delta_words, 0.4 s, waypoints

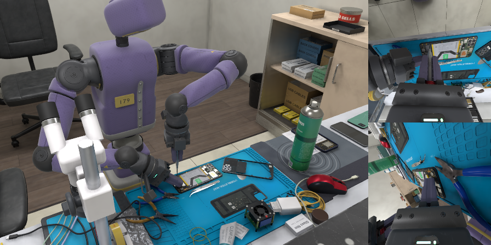R -14 644 692, 79 60 9, -60 80 -7, 0. L -18 583 737, 0 100 0, 97 0 25, 8. Camera 666, 0 53 85, 100 -1 0

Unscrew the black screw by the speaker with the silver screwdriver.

R down 1 tipaway 0 L down 2 cw 30 close 8
